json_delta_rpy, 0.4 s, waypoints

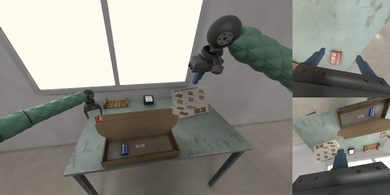R 573 -302 1439, 34 0 -94, -2 100 -1, 0. L 893 335 1009, -1 0 -100, -31 95 0, 98. Base. Camera 153 -13 1649, 83 -12 -55, -14 -99 0

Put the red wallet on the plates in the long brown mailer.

{"right": {"position": {"x": 0.7, "y": -1.6, "z": -0.7}, "rotation": {"roll": 0.1, "pitch": 0.0, "yaw": 0.0}}, "left": {"position": {"x": 104.3, "y": 17.0, "z": -96.0}, "rotation": {"roll": 0.2, "pitch": -0.4, "yaw": 2.5}}, "base": {"forward": 0.1, "left": 0.0, "turn_left": 0.0}}
